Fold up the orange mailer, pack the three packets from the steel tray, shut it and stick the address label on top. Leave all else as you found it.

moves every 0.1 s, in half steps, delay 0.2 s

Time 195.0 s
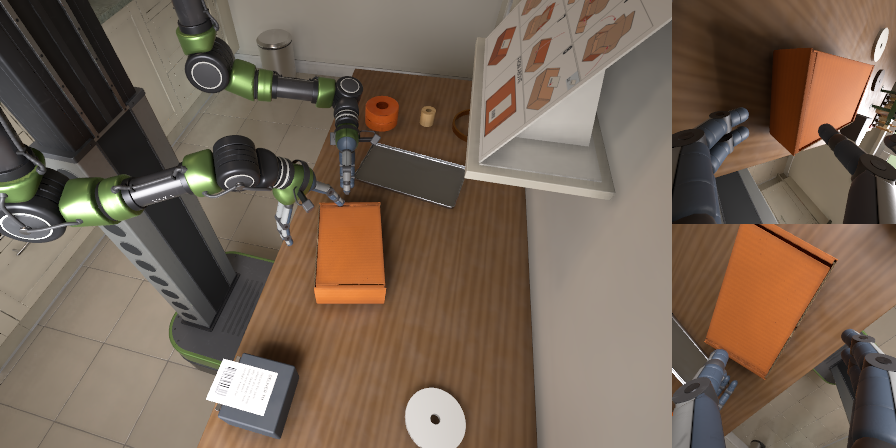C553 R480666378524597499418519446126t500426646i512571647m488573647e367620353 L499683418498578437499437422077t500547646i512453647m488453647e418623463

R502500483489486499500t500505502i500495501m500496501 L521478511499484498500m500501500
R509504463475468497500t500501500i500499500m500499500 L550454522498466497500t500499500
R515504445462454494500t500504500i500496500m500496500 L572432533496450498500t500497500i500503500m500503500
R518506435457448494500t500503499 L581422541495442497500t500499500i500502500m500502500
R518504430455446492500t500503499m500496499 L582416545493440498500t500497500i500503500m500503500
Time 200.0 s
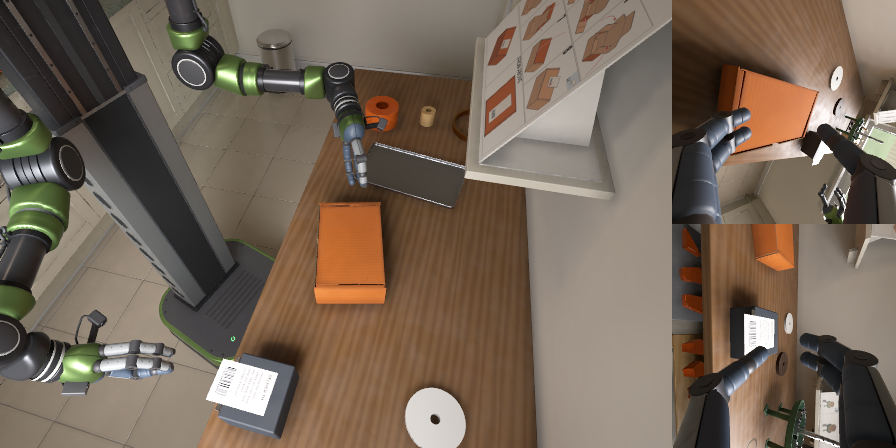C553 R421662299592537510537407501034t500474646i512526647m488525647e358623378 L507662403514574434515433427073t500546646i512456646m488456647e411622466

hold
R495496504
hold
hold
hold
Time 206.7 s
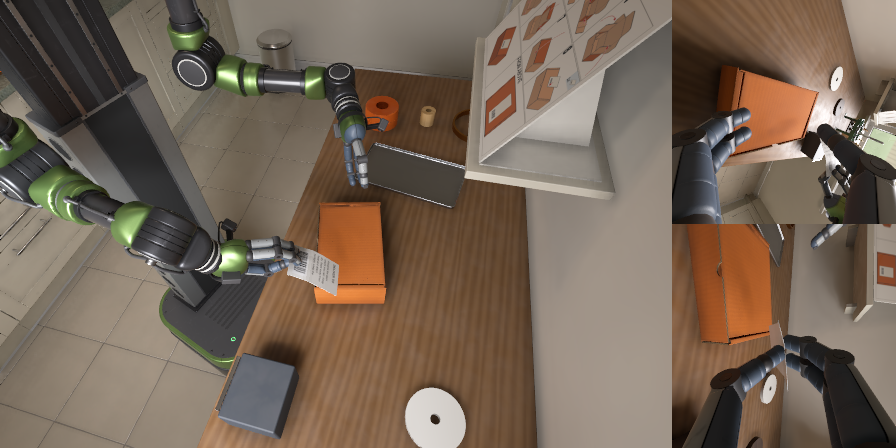C553 R474658350589538524537407507000t500494644i512507647m488506646e353623375 L507662403514574435515433427073t500546646i512456646m488456647e412622466

R572524575500492500500
R570526572500492500500
R557522559t500505498i500492496
R533514538
hold
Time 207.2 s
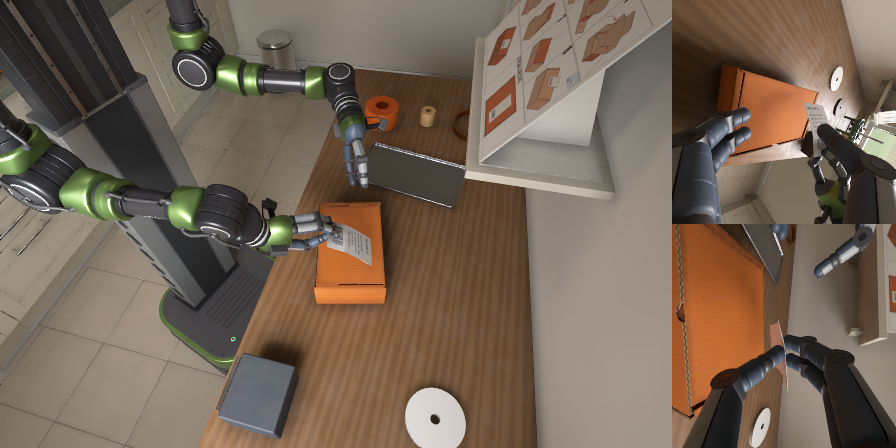C553 R491662367588537529536407509000t500494644i512507647m488506646e364623371 L507662403514574435515433427073t500546646i512456646m488456647e411622466

hold
hold
hold
R500516500500498500500 L505508468
R499536498 L513518439
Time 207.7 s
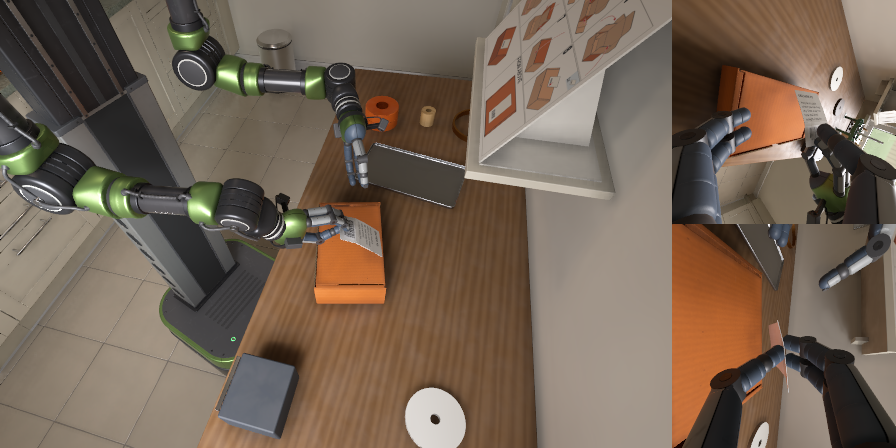C553 R495664372588537531536407509000t500493644i512506646m488506646e367622371 L507662403514574434515433427073t500546646i512456646m488456647e411622466

R494550499 L519524414
R486554498 L521526407
R480554501 L517526405
R476550501 L512526409
R480534501 L509524414500498500500
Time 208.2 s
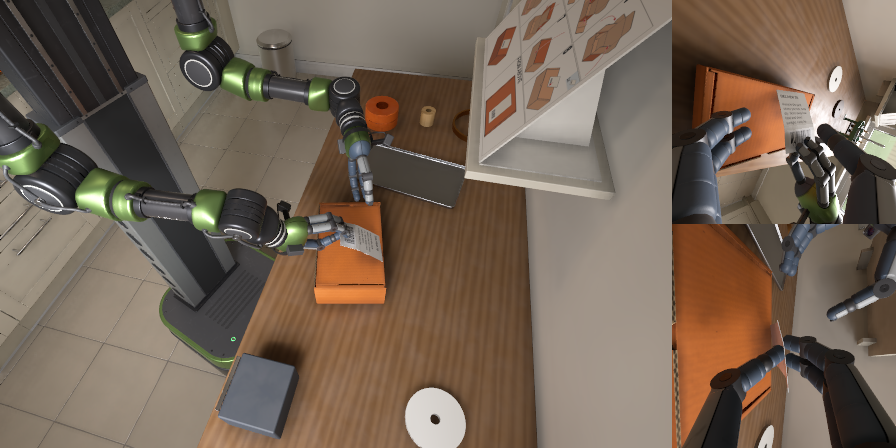C553 R495671372587537532536407510000t500493644i512506646m488506646e368622370 L510666391514574435515433427073t500546646i512456646m488456647e417623465

R486518501 L504522421
L500522423
L497522428
L497524444
L495526461
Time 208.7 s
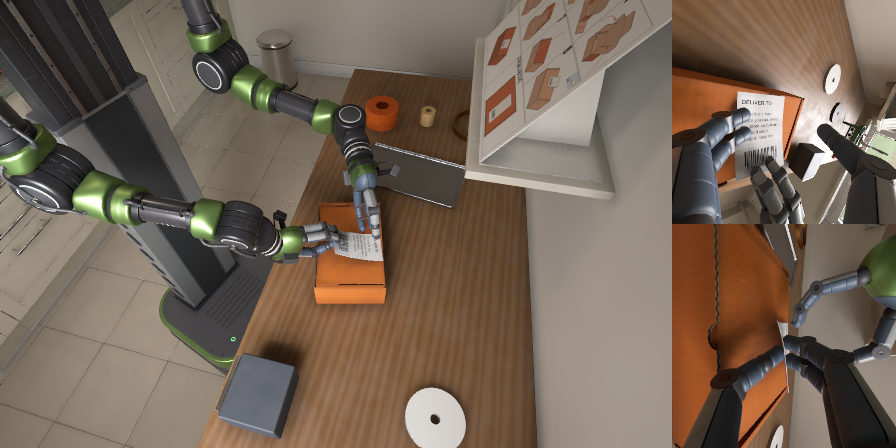C553 R492678372587537532536407509000t500493644i512506646m488506646e366623371 L512671373514574435516433427073t500546646i512456646m488456647e426622461

L494528479
L495528491
L496528498m500499500
Ri500491496m500497499 L496528501
L494528499m500494501
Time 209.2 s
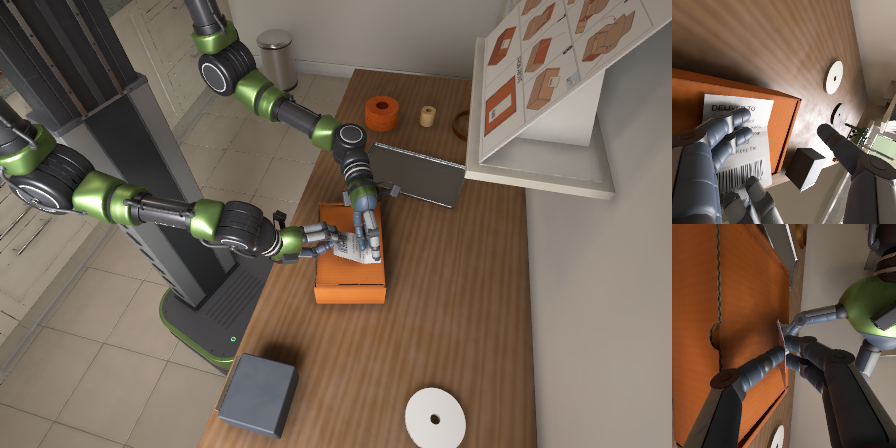C553 R492678372587537532536407509000t500493644i512507646m488505646e366623371 L511676365514574435516433427072t500546646i512456646m488459646e430622458

L496524498i500495501m500491501
Li500492502m500488502
Li500489502m500485502
Li500487502m500483502
Li500486502m500481501
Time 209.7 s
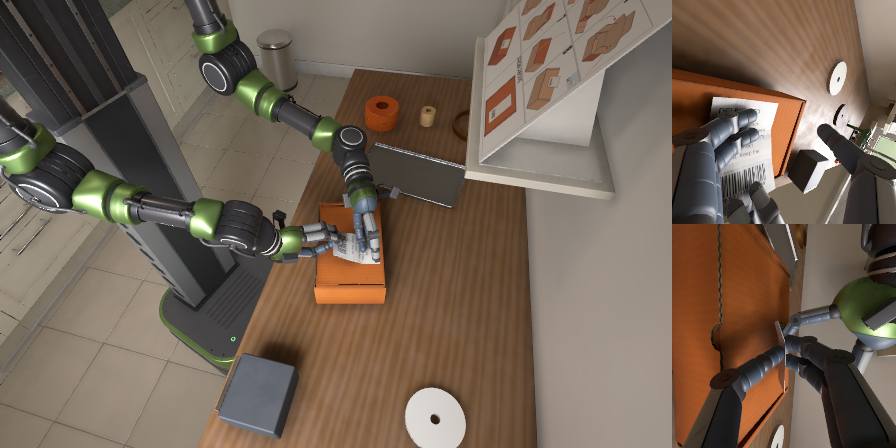C553 R491678372587537531536407509000t500493645i512507646m488505646e366622371 L511678365514575436516434426065t500546646i512463645m488465645e431622457

Li500485502m500479501
Li500484501m500478500
Li500483501m500477500
Li500482501m500476500
Rt500504498i500494497m500499499 Li500481500m500475499
Rt500501500i500499500m500499500 Li500480500m500474499
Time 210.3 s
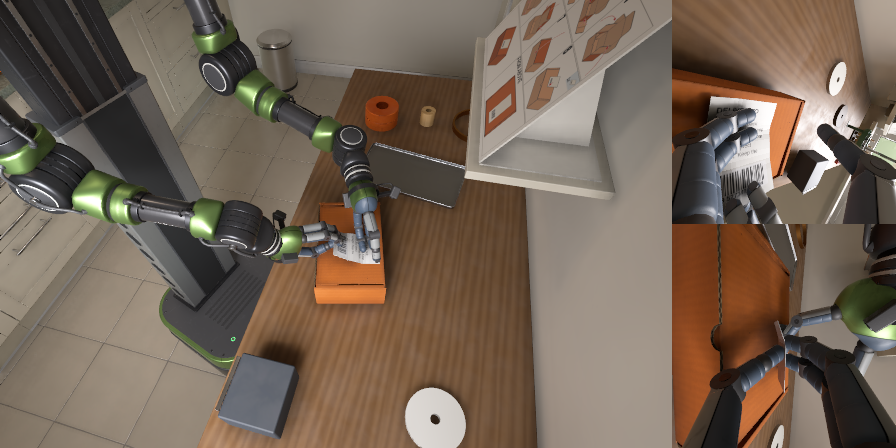C553 R491678372587537531536407509000t500492645i512507646m488505646e366623371 L512677365514575436516434426067t500546646i512461646m488463646e431622457

Rt500499500i500501500m500501500 Li500480500m500473498
Rt500498500i500503500m500503500 Li500480500m500472498
Rt500497499i500504499m500505500 Li500479500m500472498
Rt500496499i500506500m500508500 Li500479500m500472497
Rt500493499i500507500m500510501 Li500478500m500471497
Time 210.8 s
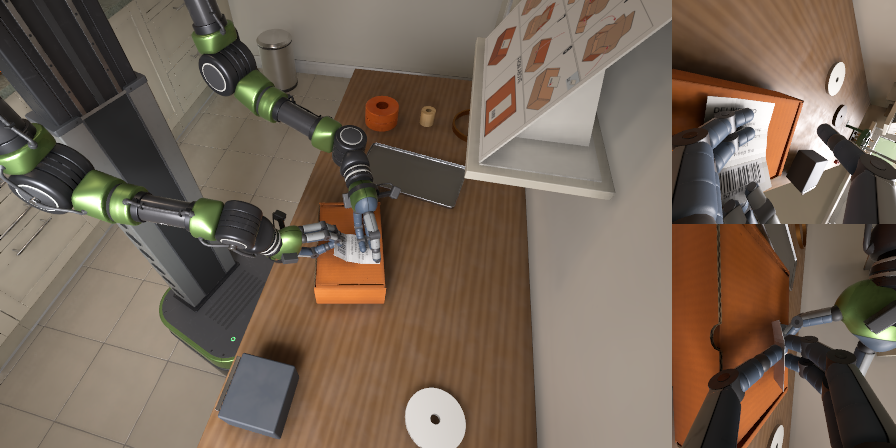C553 R491678372587537531536407510001t500489646i512509647m488505646e366623371 L512677365515575436516434427069t500546646i512459646m488460647e431622457

Rt500493499
Rt500494499 Li500477499m500471496
Rt500496500 Lm500470496
R498504497i500501500 Li500476499
R490502497m500501500 Lm500470496
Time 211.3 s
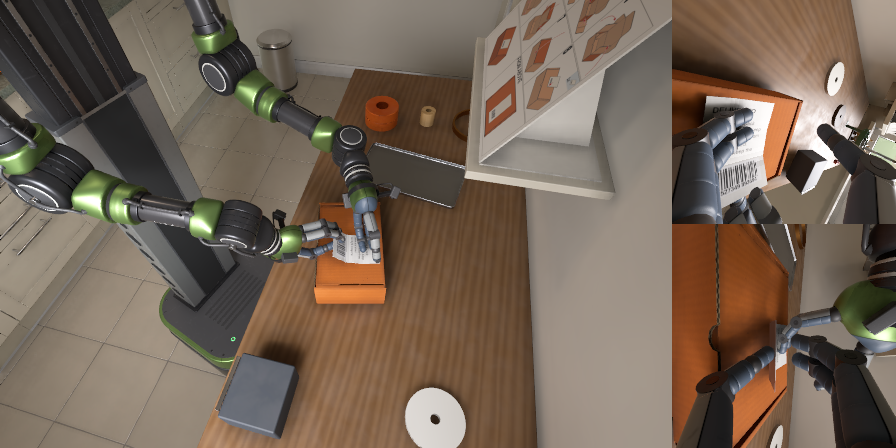C553 R492678372588537532536407510018t500480645i512516646m488516647e366623371 L512677365515575435516434427070t500546646i512458646m488459647e431622457

R480502498t500499500 Li500476499m500470496
R470500498 Li500475499m500469496
R463500499t500502500
R456500499t500505499
R449502500t500507498 Li500475498m500469495
